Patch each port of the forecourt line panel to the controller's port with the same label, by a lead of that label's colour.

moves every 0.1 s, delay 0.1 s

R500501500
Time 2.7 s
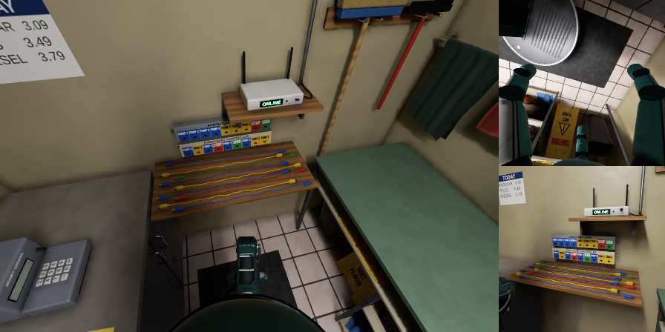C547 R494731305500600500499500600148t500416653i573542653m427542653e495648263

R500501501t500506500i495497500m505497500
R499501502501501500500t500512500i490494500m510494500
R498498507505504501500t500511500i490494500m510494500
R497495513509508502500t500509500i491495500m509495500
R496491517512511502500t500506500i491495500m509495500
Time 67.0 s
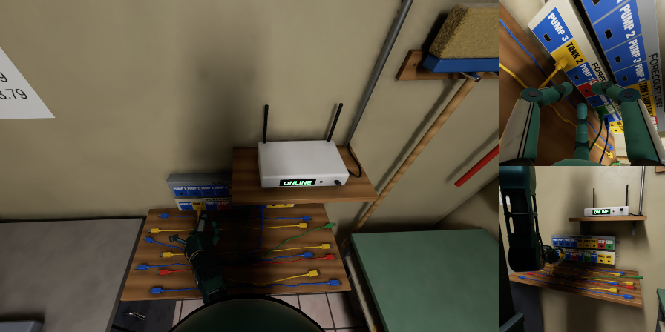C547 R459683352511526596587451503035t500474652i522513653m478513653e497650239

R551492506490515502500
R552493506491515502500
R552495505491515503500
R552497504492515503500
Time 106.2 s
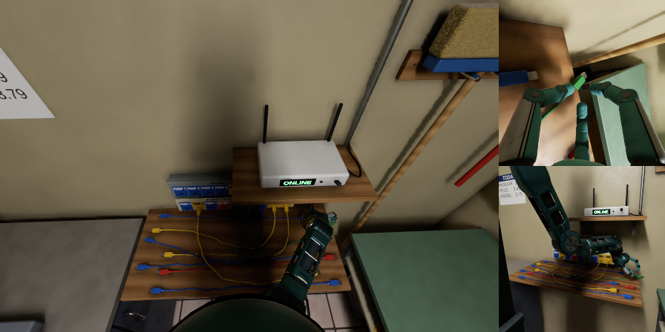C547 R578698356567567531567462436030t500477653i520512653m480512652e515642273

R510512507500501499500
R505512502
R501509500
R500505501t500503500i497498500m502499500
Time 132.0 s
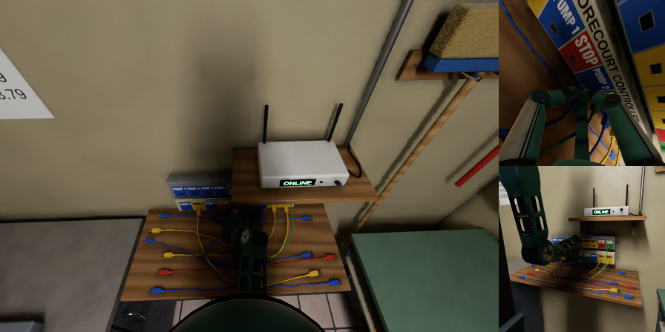C547 R484689362498553585586458528005t500486651i502501650m486508651e496649253

Rt499516491i498497498m514484490
Rt499516491i497497498m514484490
Rt499516491i497497498m514484490
Rt499516491i497497498m514484490
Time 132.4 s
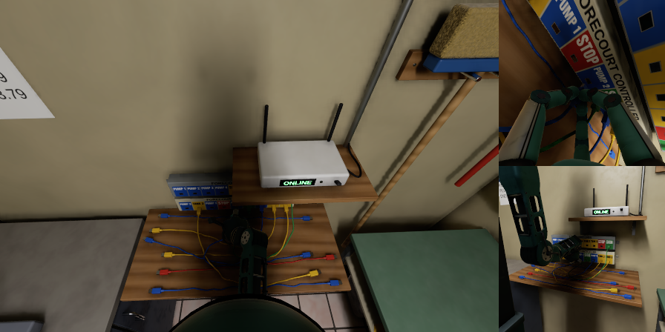C547 R484689362498553585586458528006t500486651i502501650m485508651e496649252

R500501502502498500500t499516491i497497498m514484490
R500501505503497501500t499516491i497497498m514484490
R501501509503497501500t499516491i497497498m514484490
R500501511t499516491i497497498m514484490
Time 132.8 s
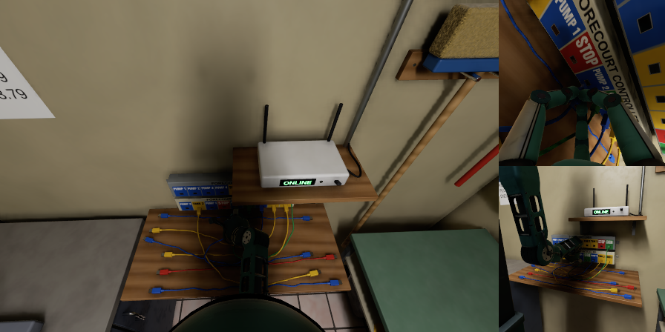C547 R484689363496551586586458529006t500486651i502501650m485508651e496649253

R500502509500499500500t499516491i497497498m514484490
R499502506500499500500t499516491i497497498m514484490
Rt499516491i497497498m514484490
Rt499518490i496496497m516483488
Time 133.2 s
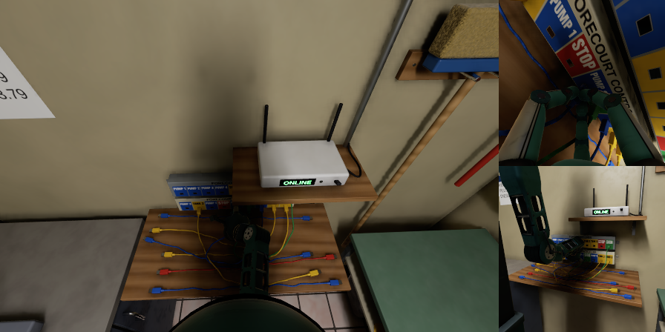C547 R484689366494550586585458530006t500486651i502501650m485508651e496649257

Rt499519488i494494496m518481486
Rt499521487i492493494m520480484
R500502504t499521487i492493494m520480484
R500502505t499519488i492494494m520480484
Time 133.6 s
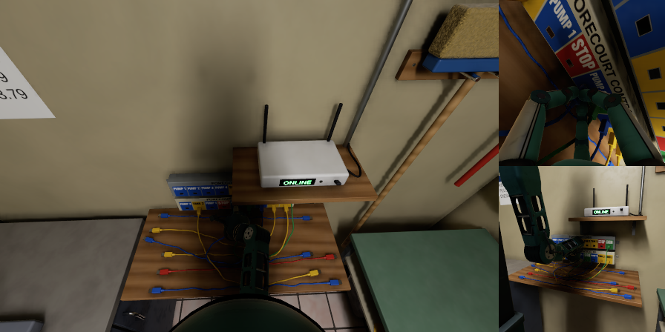C547 R484689366494550586585458530005t500486651i502501650m486508651e496649257

R500502507t499519488i493494495m520480484
R500502509t499519488i493494495m519480484
R500502510t499520489i493494496m519480485
R500502510t499520489i493494496m519480485
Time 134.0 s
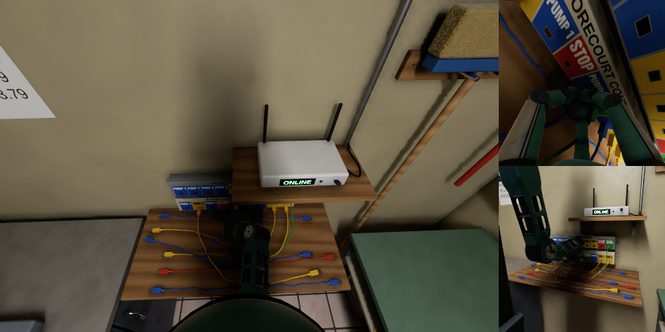C547 R484689368494550586585458530005t500486650i502501649m486508650e496649258

R500503511t499520488i494494496m519480485
R500503511t499520488i494494496m519480485
Rt499520488i494495496m519480485
Rt499520488i494495496m519480485
Rt500516492i483490486m522488487
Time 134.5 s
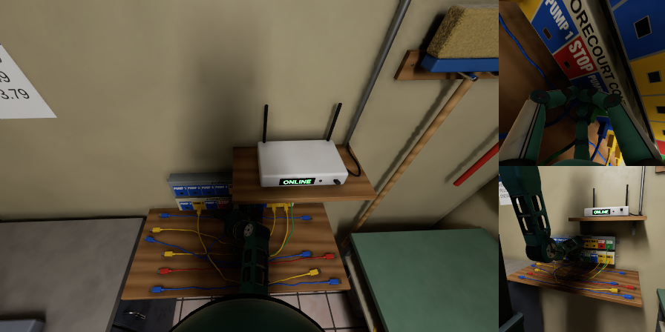C547 R483689369494550586586458531005t500486651i502501649m486508650e496648260

R500503509t500512494i487492490m517490491
R500503504t500504498i495497497m506497497
R500503499t500499500i501501501m499500500
R500503497i502501501
R500503496501500500500t500499500i503502501m499501500
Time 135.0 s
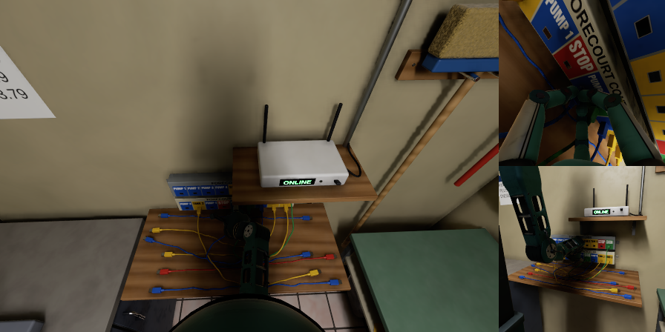C547 R484689368494550586585458530007t500484651i502501649m485509651e496649258

R500505492506500500500t500498499i503502500m499501499
R500508487512501501500t500497499i504502500m497501500
R501510483515501501500
R501510483515502500500t500499500m497502500
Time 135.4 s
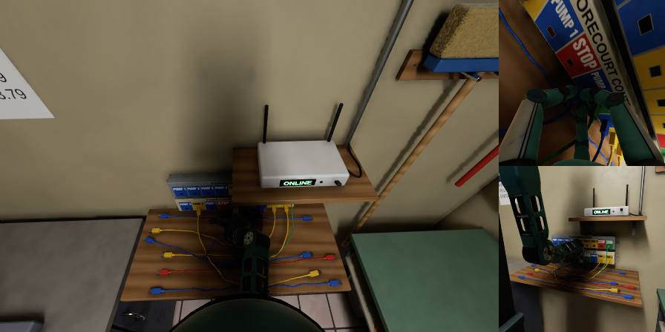C547 R483690365494543590586456526013t500482651i506503650m483510650e496649252

R501509487516502500500t500502500m499501500
R500508491516501500500t500498502i504502502m499501502
R500506496516501500500t500501502m500500502
R500504498514501500500t500502502m501499502
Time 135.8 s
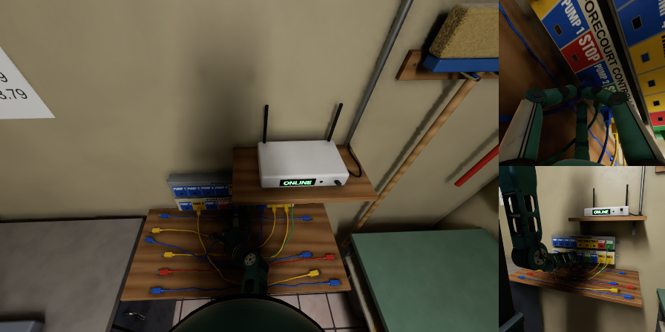C547 R484693360496522597586451514017t500481651i509505651m481511651e495650244

R500503499509501500500t500504501m503498501
R500502500t500505500m504498500
R500501501t500506500m505497500
Rt500506500m505497500
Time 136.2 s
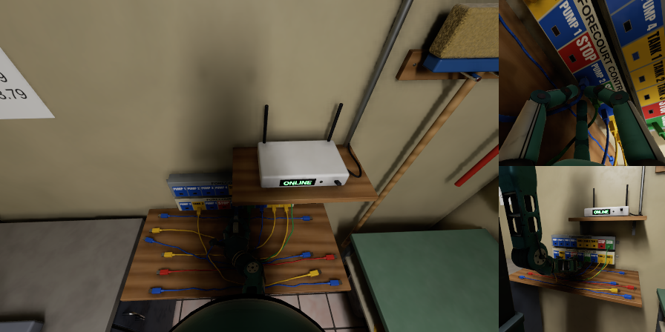C547 R484693359498509600586450506015t500484653i511506652m484509653e495650244

Rt500506500m504497500
Rt500506500m505497500
Rt500506500m505497500
Rt500506500m505497500
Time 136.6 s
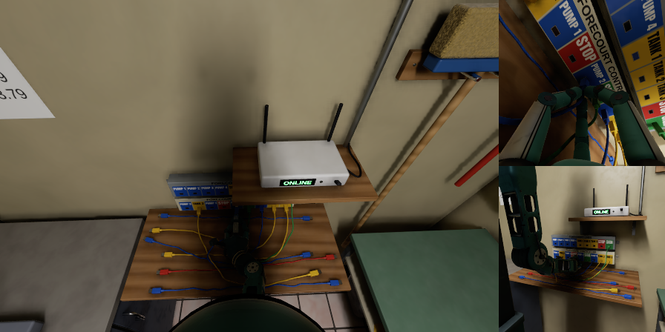C547 R484693359498509600586450507005t500492653i511506652m490506653e495650244

Rt500507499m505497499
Rm506496499
Rt500502498
Rm508496498
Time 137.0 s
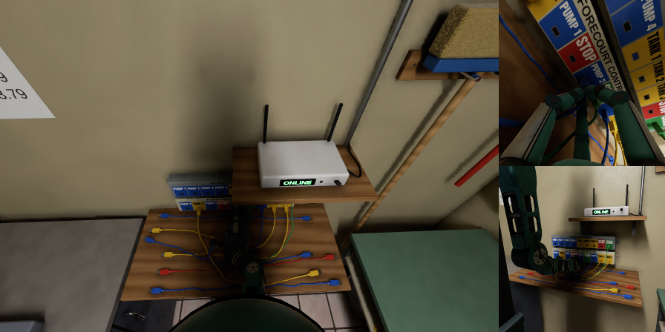C547 R484693359498509600586450507001t500496654i512507652m492505654e495650244

Rt500511495i492495496m512493493
Rt500518490i483490489m520488485
Rt500524485i476486483m527484477
Rt500523486i478487484
Rt500522486
